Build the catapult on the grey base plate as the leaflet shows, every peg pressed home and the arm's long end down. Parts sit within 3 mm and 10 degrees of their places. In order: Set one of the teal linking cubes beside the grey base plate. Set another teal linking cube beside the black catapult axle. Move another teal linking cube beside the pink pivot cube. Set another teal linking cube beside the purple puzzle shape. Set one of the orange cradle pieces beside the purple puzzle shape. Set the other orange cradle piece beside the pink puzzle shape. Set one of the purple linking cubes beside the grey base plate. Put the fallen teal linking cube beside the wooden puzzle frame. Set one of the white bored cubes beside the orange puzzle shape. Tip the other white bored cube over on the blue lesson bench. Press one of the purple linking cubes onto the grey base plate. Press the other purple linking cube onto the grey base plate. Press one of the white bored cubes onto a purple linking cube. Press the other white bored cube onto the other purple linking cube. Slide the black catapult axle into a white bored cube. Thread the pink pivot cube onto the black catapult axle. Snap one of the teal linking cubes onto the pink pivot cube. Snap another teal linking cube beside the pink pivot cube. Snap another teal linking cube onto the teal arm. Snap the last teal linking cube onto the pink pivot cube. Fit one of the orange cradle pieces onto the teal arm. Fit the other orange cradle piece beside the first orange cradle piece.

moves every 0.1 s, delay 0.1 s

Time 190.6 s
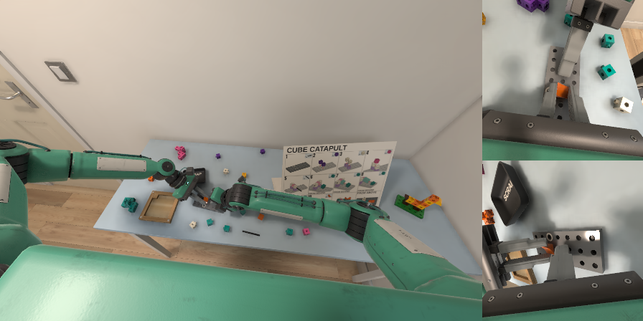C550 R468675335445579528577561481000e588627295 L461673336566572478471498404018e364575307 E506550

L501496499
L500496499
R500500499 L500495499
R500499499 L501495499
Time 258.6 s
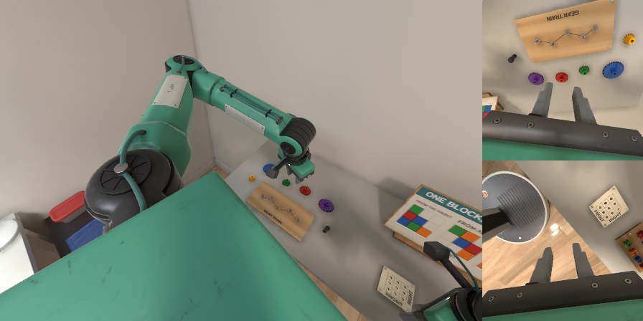C548 R589626249500600500595500532032e638577170 L544626337522597512453500588032e455558381 E552549

R520500482 L482501524499494500500
R530500474 L473501535499491501500
R537500468 L468500542499489501500
R541500465 L466501546499489501500
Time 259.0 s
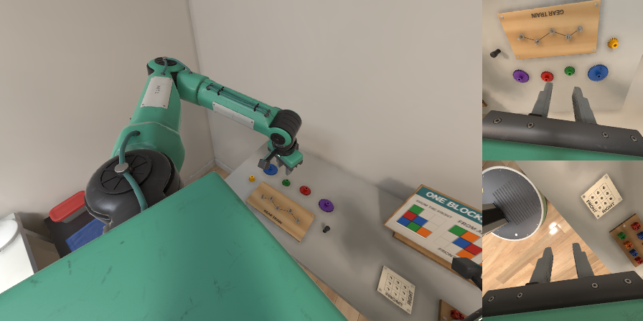C548 R600626240500600500595500532032e635575158 L535626349520597513444500583032e443559380 E552549

R542500465 L465502547498488501500
R542501465 L465502548498488501500
R541501465 L465502548499488501500
R538501463 L466502547499488501500
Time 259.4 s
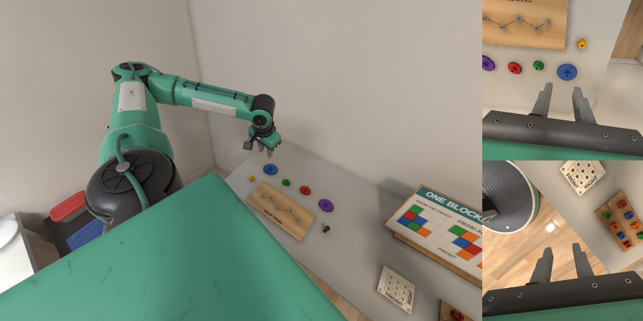C548 R618627225499600500595501532032e627570135 L521627371516598514430502571032e422559373 E552549

R536500461 L466502546499488502500
R532500458 L466501546499488502500
R528501456 L465501547499488501500
R523501453 L465502547499488501500
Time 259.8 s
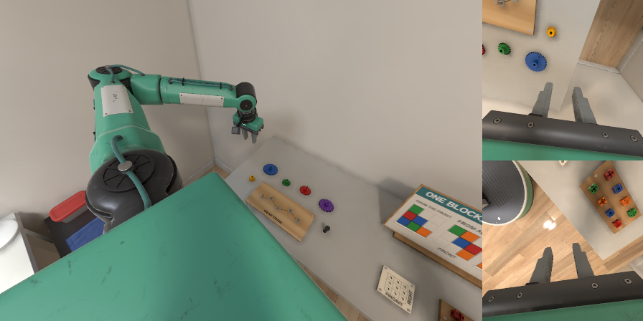C548 R633627208499600500595501532032e616564119 L506628392512598514418501557032e410559367 E552549

R519500452 L466502547499489501500
R515500451500500499500 L466501547499489501500
R511501451 L466502546499488501500
R507501450e468487477 L466504545499488501500
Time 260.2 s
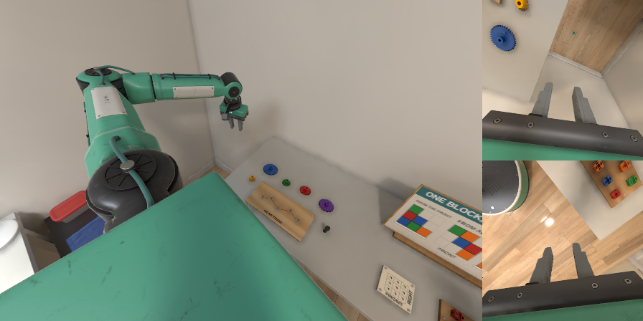C548 R641628190500600500595500532032e603557106 L493629410508599514410501545032e405559364 E552549

R504501450e467489479 L467508544499489501500
R503500450e467489481 L471517540499490501500
R503500452 L476527534500491501500
R502500461 L483536524500494501500
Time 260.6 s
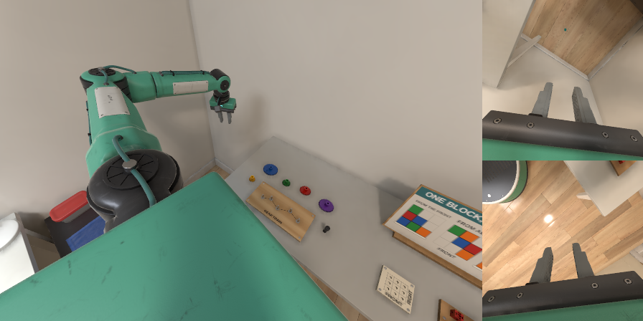C548 R644629165500600500595500532032e588552096 L478636432505599512404501527032e406560365 E552549

R501501471 L489542515500496501500
R501500484e493497498 L495545507e516504510
Re499500500 L498545502
L500543501
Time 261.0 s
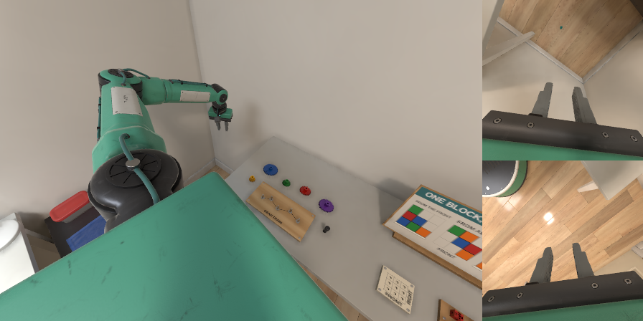C548 R644629155500600500595500532032e580549093 L474655438503599512402500522032e413562368 E552549

L499544500
L500542499e521509510
L500542499
L500536500
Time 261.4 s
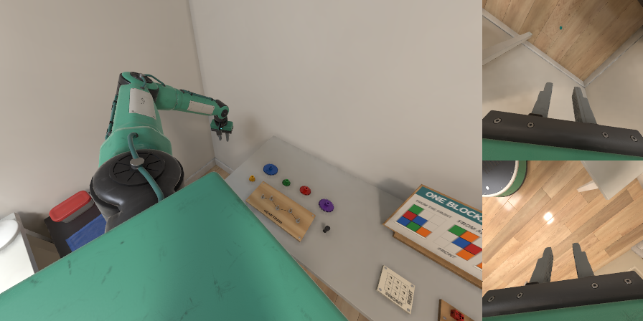C548 R644629155500600500595500532032e580549093 L474674438503599512402500522032e420566372 E552549

L499529499
L499515499
hold
hold
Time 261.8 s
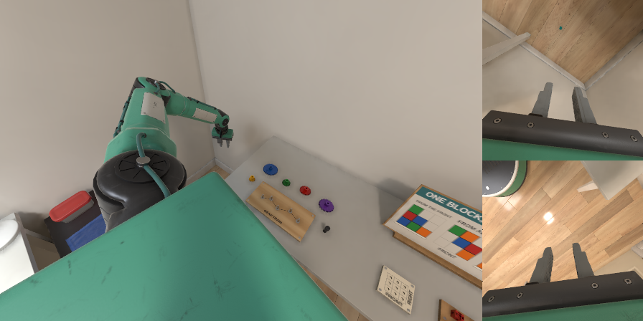C548 R644629155500600500595500532032e580548093 L473685437503599512402500522032e426570374 E552549

hold
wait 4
R499500500
hold
hold
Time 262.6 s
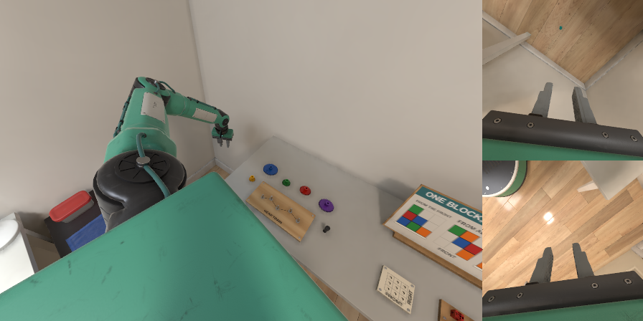C548 R644629155500600500595500532032e580549093 L474684438503599512402500522032e426570374 E552549

hold
R499500499 L500500499
R499503499e501504500 L500502499e502503501
R499506499e501508500 L500505500e501506501
R500509499e501511501 L499509500e501510500
R500512499e501513500 L499512499e500513500
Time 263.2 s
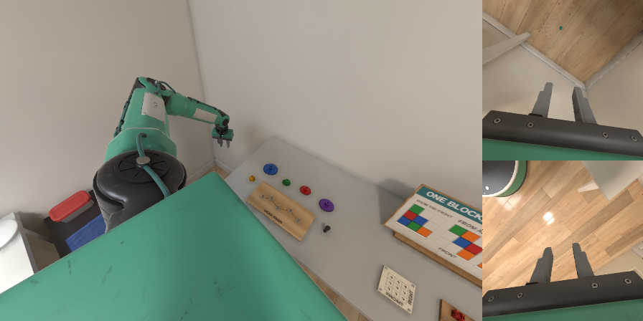C548 R644629155500600500595500532032e580549093 L474684438503599512402500522032e427570375 E552549

R500514499e501516500 L499515499e500516500
R499518499e501520500 L500518499e500519500
R499521500e501521500 L500520499e501521500
R499523500e503519501 L500522500e503522501
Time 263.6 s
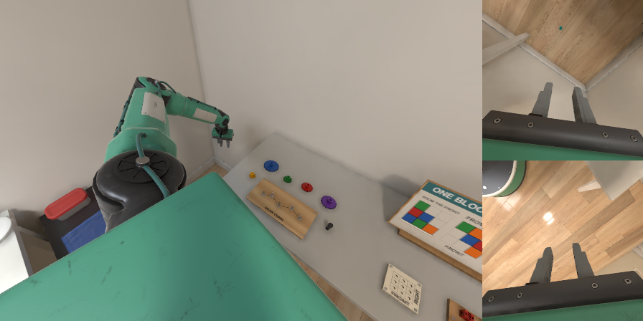C548 R644629155500600500595500532032e580550093 L474685438503599512402500522032e427571375 E552549

R499523499e502519501 L499523500e504522501
R499519499e501519501 L499519499e502519501
R500519499e501520501 L499519499e501520500
R499519499e501520501 L500518499e500520500
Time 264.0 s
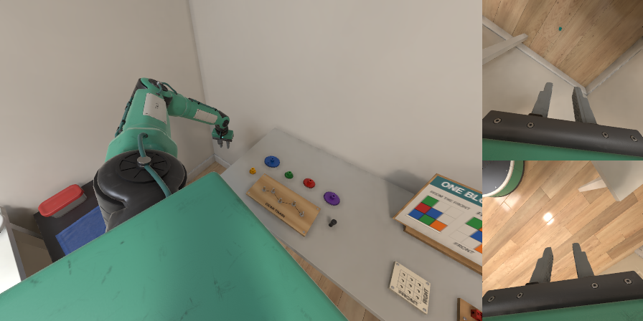C548 R644630155500600500595500532032e581549093 L474686438503599512402500522032e428571375 E552549

R500520500e501521501 L500520499e501521500
R499521499e501523500 L500520500e500522500
R499521499e501522500 L500520500e501522500
R499517499e501519500 L499517499e500518500
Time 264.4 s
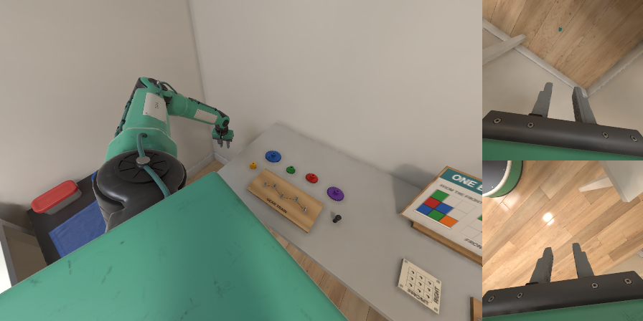C548 R644631155500600500595500532032e581549093 L474686438503599512402500522032e428571375 E552549

R500516499e501517501 L499516499e500517500
R499519499e501520501 L500518500e500520500
R499521500e501523500 L500521500e501523500
R500520500e502520501 L500520500e502521500
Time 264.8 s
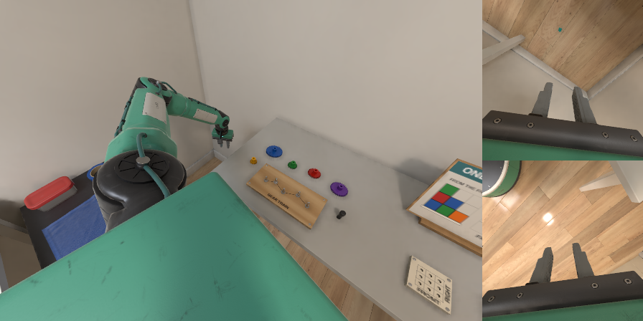C548 R644630155500600500595500532032e581548093 L474686438503599512402500522032e428571375 E552549

R500517499e502518501 L499517499e501518500
R499516499e501516500 L499515499e501515501
R499515499e501517500 L499514499e500515501
R499517499e501519500 L500516500e500519500
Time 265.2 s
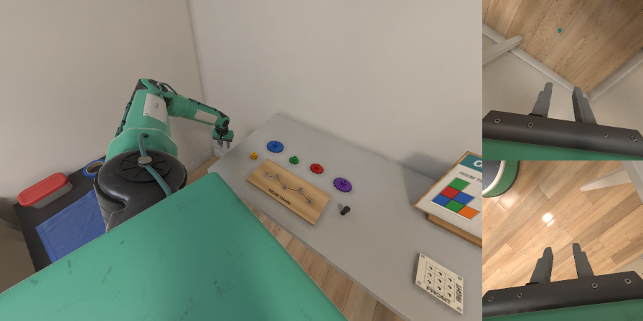C548 R644631155500600500595500532032e581549093 L474687438503599512402500522032e428571375 E552549

R500516500e501517501 L500516500e501518500
R499518500e501518501 L500518499e501519501
R499521499e501522500 L500520500e500521500
R500520499e501522500 L499520500e500521500
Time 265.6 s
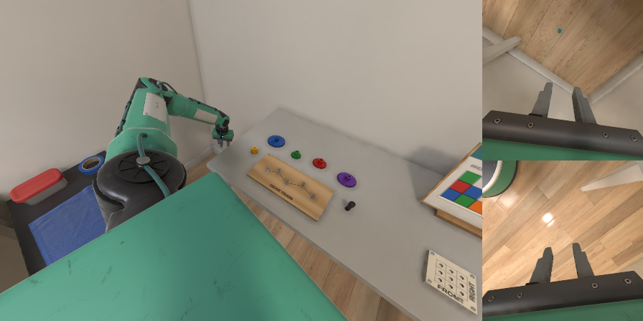C548 R644630155500600500595500532032e581548093 L474686438503599512402500522032e428571375 E552549

R500520500e501521501 L499520499e501521500
R499520500e501521500 L500520499e500521500
R500521499e501521500 L500520500e501521500
R500518499e501520500 L500518500e500520500
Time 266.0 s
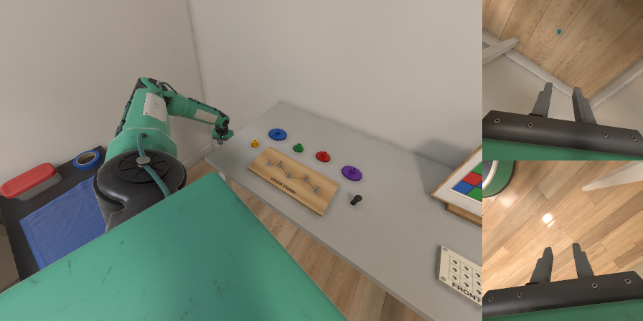C548 R644630155500600500595500532032e581549093 L474686438503599512402500522032e428571375 E552549

R500519500e501520500 L500518499e500520500
R499519500e501520500 L499518499e500519500
R499518499e501519500 L499518500e501518500
R499517499e501517500 L500517500e501518501
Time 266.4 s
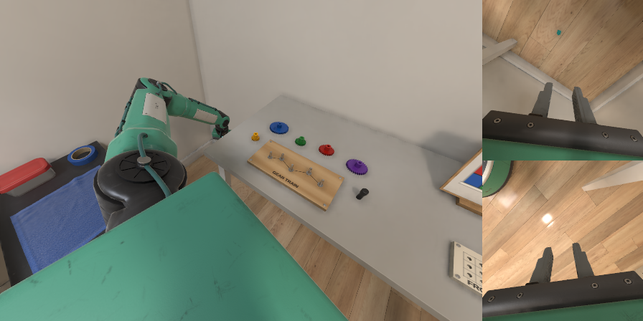C548 R644631155500600500595500532032e581549093 L474686438503599512402500522032e428571375 E552549

R499518499e501519501 L500518499e500519500
R499521500e501521500 L500520499e500521500
R500520500e501520500 L499519500e501520500
R500517499e501518500 L500517500e501518500
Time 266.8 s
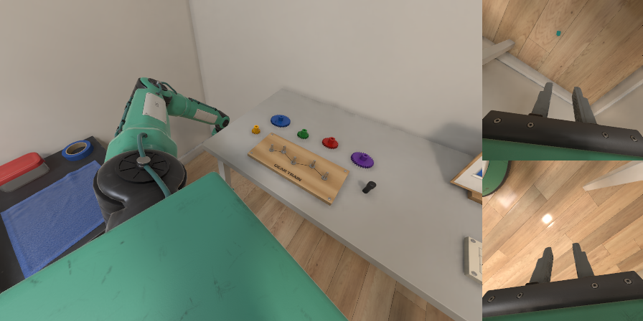C548 R644631155500600500595500532032e581549093 L474686438503599512402500522032e428571375 E552549

R500514499e500516500 L500514500e500516500
R499517499e501518501 L500517500e501518500
R499518500e501519500 L499517500e500519500
R500517500e501518500 L500516499e500517500
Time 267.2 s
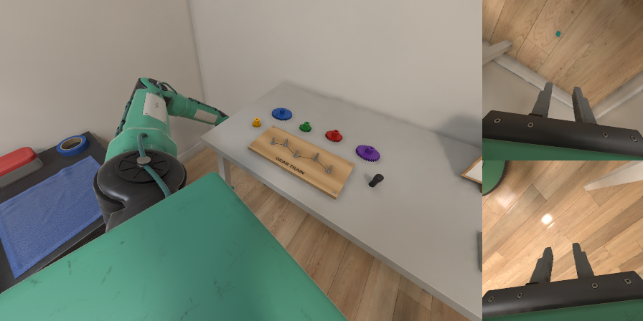C548 R644631155500600500595500532032e581549093 L474686438503599512402500522032e428571375 E552549

R500517499e501517501 L500516499e500517500
R500518499e500520500 L500518500e500519500
R500517500e499523500 L499517500e499520500
R499514500e499521499 L500514500e497518499
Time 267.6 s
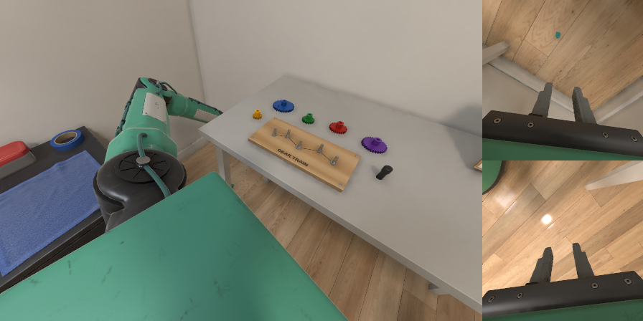C548 R644630155500600500595500532032e581548093 L474686438503599512402500522032e428571375 E552549

R499511499e500515500 L500511500e499514500
R500508499e501510500 L499508499e500509500
R500506500e501506500 L500505499e501506500
hold
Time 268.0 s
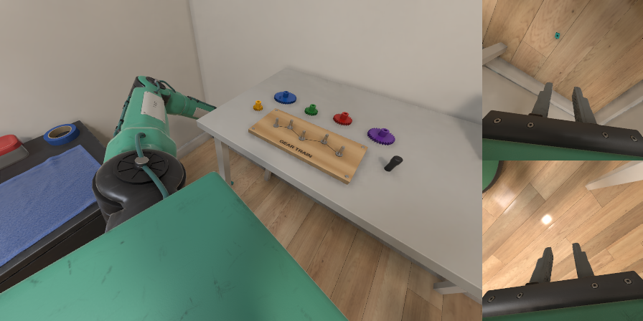C548 R644628155500600500595500532032e580549093 L474684438503599512402500522032e427570375 E552549

L500500500
hold
hold
hold
R500501499 L500501500
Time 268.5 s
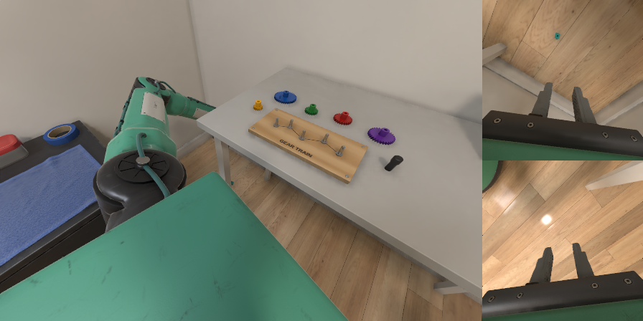C548 R644629155500600500595500532032e581549093 L474684438503599512402500522032e427570375 E552549

R499504499e501504500 L500504500e500504500
R499508500e500509500 L500508500e500509500
R500512500e501514500 L500512499e500514500
R500516499e501516500 L500515499e501516500
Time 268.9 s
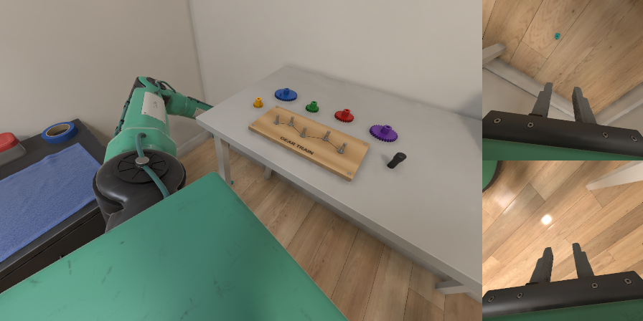C548 R644629155500600500595500532032e581548093 L474684438503599512402500522032e427569375 E552549

R500521499e502516501 L499520500e503518501
R500523500e502519501 L499523500e503522501
R499521500e501520501 L500521500e501522500
R499520500e501521500 L500520499e500520500
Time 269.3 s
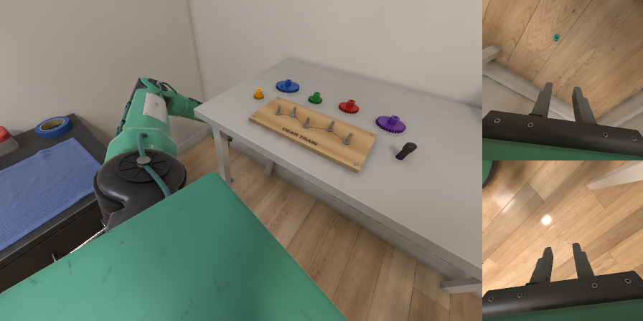C548 R644631155500600500595500532032e581548093 L474686438503599512402500522032e428570375 E552549

R499520499e501521500 L500520499e501520501
R500520499e501521500 L500519500e500520500
R500520500e501521500 L500519500e500521500
R500519500e501521500 L499519500e500520500
